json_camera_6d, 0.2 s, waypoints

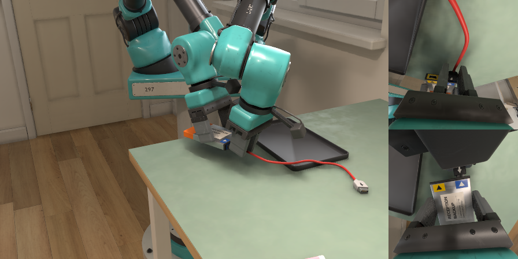R 55 4 1042, 30 94 14, -66 31 -68, 74. L 104 35 977, -19 80 56, -66 32 -68, 21. Camera 465, -4 -92 -39
{"right": {"position": [0.055, 0.004, 1.042], "rotation": [0.682, -0.117, -0.722, -0.664, 0.312, -0.679], "gripper": 0.074}, "left": {"position": [0.104, 0.035, 0.977], "rotation": [0.726, 0.502, -0.470, -0.660, 0.316, -0.682], "gripper": 0.021}}

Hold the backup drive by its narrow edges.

{"right": {"position": [0.058, 0.004, 1.038], "rotation": [0.684, -0.132, -0.718, -0.659, 0.312, -0.685], "gripper": 0.060}, "left": {"position": [0.095, 0.033, 0.984], "rotation": [0.721, 0.514, -0.465, -0.664, 0.319, -0.676], "gripper": 0.008}}
